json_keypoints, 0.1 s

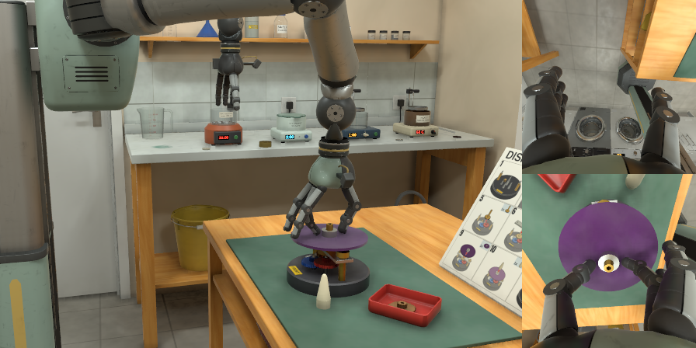R 494 -215 973, -2 0 -100, -100 0 2, 38, tips 0 -29 145, 23 81 144, 0 27 147, -23 81 143. L 441 429 1165, 0 0 -100, 0 -100 0, 126, tips 0 76 145, 23 -74 147, 0 -74 147, -23 -74 147. Base. Camera 59 -1200 1320, 28 94 -22, 96 -28 1
{"right": {"points": [496.2, -215.9, 1092.7, 522.9, -215.5, 972.1, 464.7, -215.3, 973.3], "thumb": [0.0, -29.2, 144.7], "index": [23.0, 81.3, 143.5], "middle": [0.0, 26.7, 146.6], "ring": [-23.0, 81.0, 143.3]}, "left": {"points": [440.9, 429.5, 1285.2, 440.7, 356.3, 1165.3, 440.7, 502.4, 1165.1], "thumb": [0.0, 75.7, 144.9], "index": [23.0, -74.1, 146.5], "middle": [0.0, -74.1, 146.5], "ring": [-23.0, -74.1, 146.5]}, "base": [0.0, 0.0, 0.000]}

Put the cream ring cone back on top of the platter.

{"right": {"points": [496.1, -216.0, 1092.6, 525.3, -215.6, 972.0, 462.2, -215.4, 973.3], "thumb": [0.0, -30.6, 144.7], "index": [23.0, 99.0, 131.8], "middle": [0.0, 28.6, 146.6], "ring": [-23.0, 97.7, 132.7]}, "left": {"points": [440.7, 429.3, 1285.2, 440.6, 356.1, 1165.3, 440.6, 502.2, 1165.2]}}
